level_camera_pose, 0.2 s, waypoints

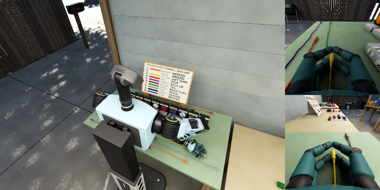R 373 1127 560, 83 30 -47, -49 0 -87, 0, tips 19 -6 129, 19 6 129, -19 15 131, -19 -10 130. L -198 1127 869, -84 30 45, 47 1 88, 0, tips 19 7 130, 19 -5 129, -19 -15 131, -19 10 130. Base. Camera 1154, -6 66 75, 100 9 0
R593782390583530453451500413000t500500500i500500500m500500500r500500500 L450782467416530545547501588000t500500500i500500500m500500500r500500500 B500500500

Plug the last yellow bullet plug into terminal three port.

R593782391583531453451500413001t500500501i500500501m500494499r500501500 L451782468416531545547500588000t500495498i500508496m500516494r500490496
